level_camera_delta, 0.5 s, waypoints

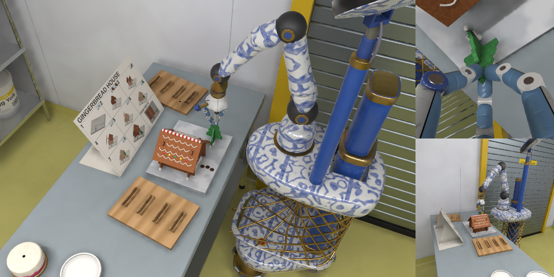R 57 1178 1154, -5 100 2, -5 -2 100, 4, tips 0 -11 147, 8 4 146, -8 5 147. Base. Camera 1313, 2 74 67, 100 -3 0

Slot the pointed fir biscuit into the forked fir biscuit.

R501513500499500499496t500506497i498499499m506494496 B500500500
